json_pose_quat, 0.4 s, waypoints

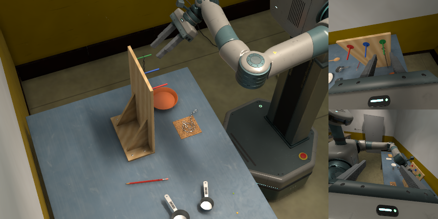R 295 -286 1458, 21 94 -29, 97 -22 -3, 128. L 667 -105 1200, 76 -9 -64, -11 -99 0, 48. Camera 1243 996 2472, -29 -53 -80, -88 48 0
{"right": {"position": [0.295, -0.286, 1.458], "rotation": [0.381, -0.633, -0.493, -0.459], "gripper": 0.128}, "left": {"position": [0.667, -0.105, 1.200], "rotation": [0.023, 0.905, -0.052, 0.421], "gripper": 0.048}}

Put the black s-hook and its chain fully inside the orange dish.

{"right": {"position": [0.296, -0.286, 1.458], "rotation": [0.380, -0.633, -0.493, -0.459]}, "left": {"position": [0.712, -0.114, 1.160], "rotation": [0.024, 0.905, -0.051, 0.422], "gripper": 0.042}}
